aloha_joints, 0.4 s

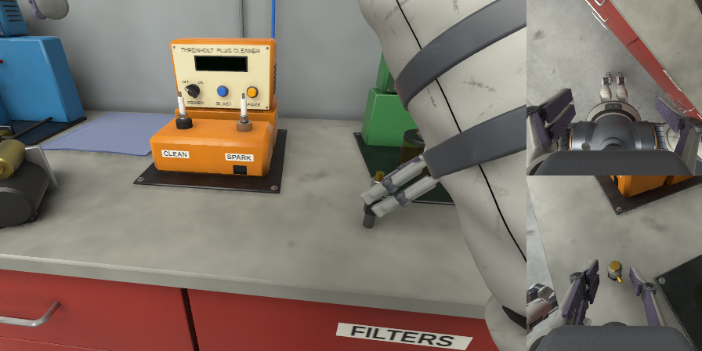R joints 152 2 -83 124 78 -89 -140, 287 -441 76, 57 22 -79, 34 -94 -1, 51. L joints 169 2 76 59 -28 -113 63, 281 -5 322, 0 0 -100, 0 -100 0, 120. Torso joints 413. Camera 108 -56 324, 68 -54 -50, -62 -79 0
[2.958, 0.028, 1.321, 1.036, -0.487, -1.965, 1.092, 1.00, 2.651, 0.031, -1.457, 2.163, 1.362, -1.551, -2.438, 0.42, 0.413]

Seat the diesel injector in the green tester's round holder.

[2.956, 0.028, 1.320, 1.037, -0.487, -1.964, 1.091, 1.00, 2.625, 0.036, -1.412, 2.179, 1.409, -1.522, -2.458, 0.42, 0.414]
